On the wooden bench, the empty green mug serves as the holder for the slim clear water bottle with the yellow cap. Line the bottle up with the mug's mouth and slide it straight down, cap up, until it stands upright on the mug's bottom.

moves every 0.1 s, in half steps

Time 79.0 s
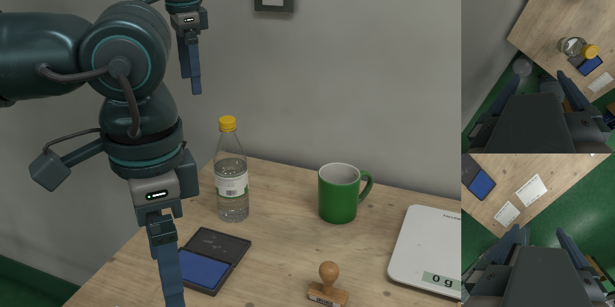C530 R477591343500600500531500405080e452528342 L473591476500600500531500405080e449528468

R497496499 L497496499500500500490
L499496494501500497500
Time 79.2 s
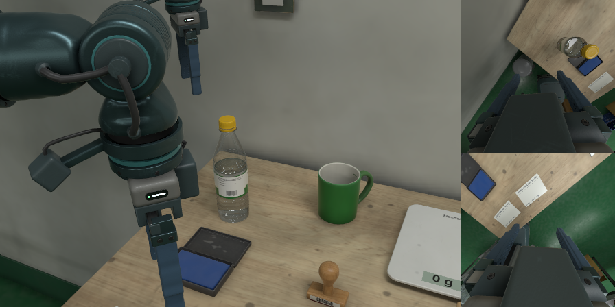C530 R477591343499600500531500405080e452528342 L473591476500600500531500405080e449528468

L499496484502500492500
L502494468506500482500
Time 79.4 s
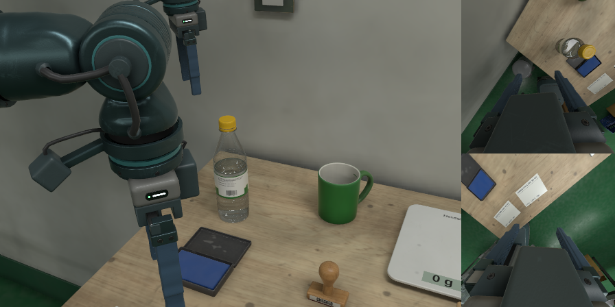C530 R477591343499600500531500405080e452528342 L473591473504600501531499405070e448528467

L504492453509500476500
L506488442510500470500
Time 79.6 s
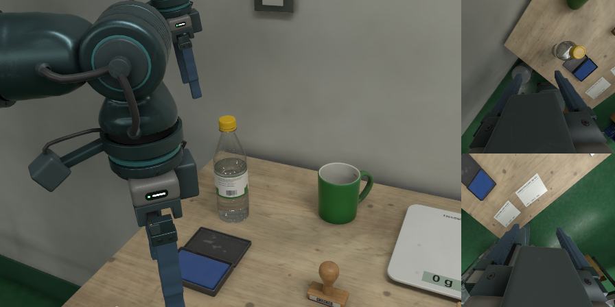C530 R477591343499600500531500405080e452528342 L474591468513599504531500405070e443528461

L509482438509500469500
L507478439510500468500
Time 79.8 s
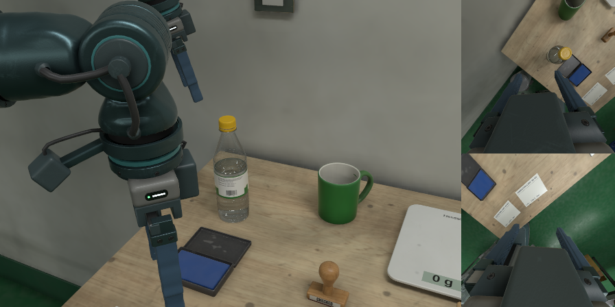C530 R477591343499600500531500405080e452528342 L475589461525597508531500405070e437528453

L507474439510500468500
L506470437509500469500
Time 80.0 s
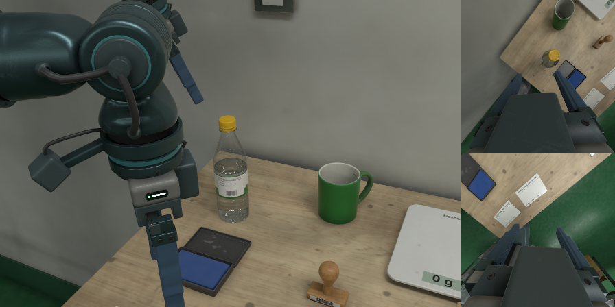C530 R477591343499600500531500405080e452528342 L476587455536593511531500405070e431528445

L505468440510500470500
L504470450509500476500
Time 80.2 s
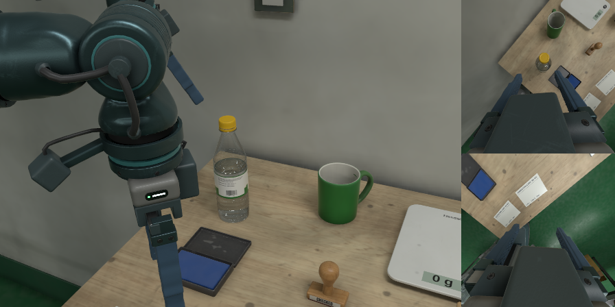C530 R477591343499600500531500405080e452528342 L477584448545588515531500405070e425528438

L504476465506500482500
L502484480503500489500
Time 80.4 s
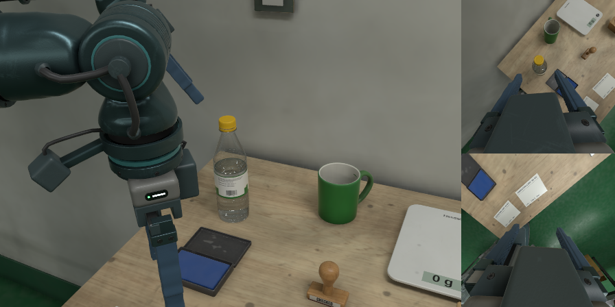C530 R477591343499600500531500405080e452528342 L478582445550585516531500405070e422528433

hold
hold
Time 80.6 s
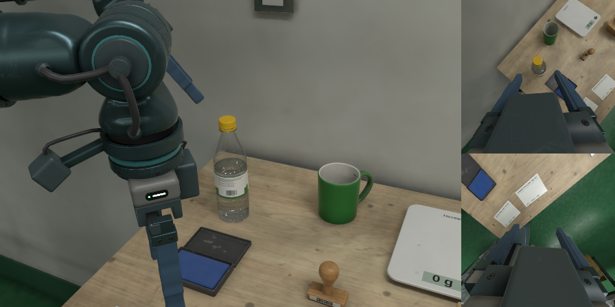C530 R477591343499600500531500405080e452528342 L478581445551584517531500405070e421528432

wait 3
L496496500
hold
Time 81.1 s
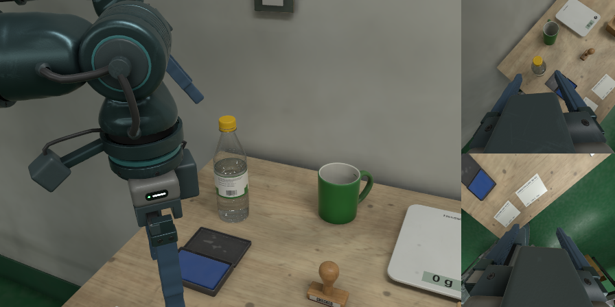C530 R477591343499600500531500405080e452528342 L477581445551584516531500405070e421528432

L496496500
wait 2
R498498501
R498506501e501510502 L498506501e500510500
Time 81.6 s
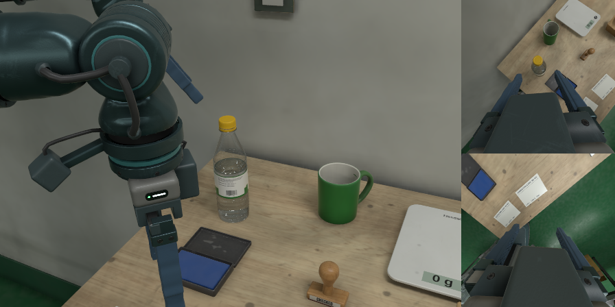C530 R477591343499600500531500405080e452528342 L477581445551584517531500405070e421528432

R498522501e500526500 L498522501e500526500
R497540499e500538500 L497540499e503538501
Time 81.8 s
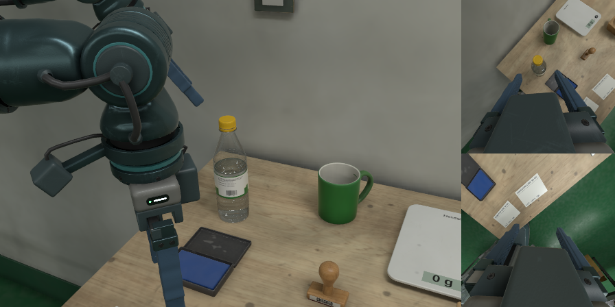C530 R477594343500600500531500405080e452531342 L477584445551584516531500405070e421531432

R497552499e500544500 L497550499e506544501
R497556499e500546500 L497554499e508546502
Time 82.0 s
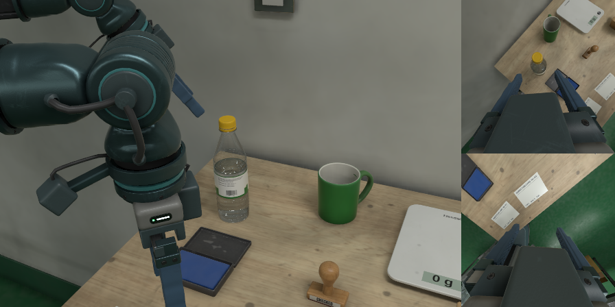C530 R477597343499600500531500405080e452536342 L477588445551585516531500405070e421536432

R498554501e500544500 L498550501501500497500e506544501
R498554501e500544500 L498550501e503544501
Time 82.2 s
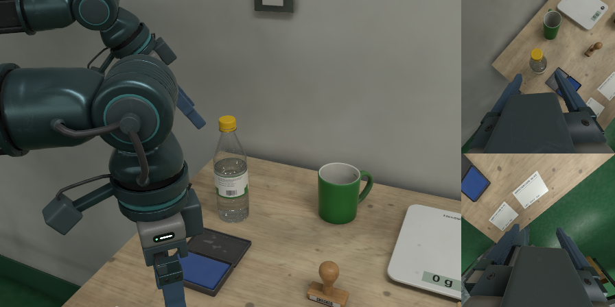C530 R477602343499600500531500405080e452541342 L477593445550585516531500405070e422541432

R498554501e500544500 L496550500e503544501
R497548499e500544500 L497544499e497544499
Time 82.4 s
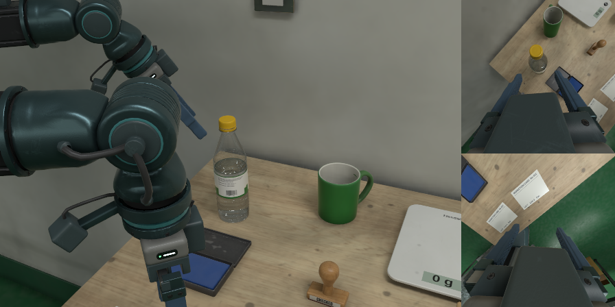C530 R477609343499600500531500405080e453546342 L477599445550585516531500405070e422546432

R497534499e500538500 L498528501e493538497
hold
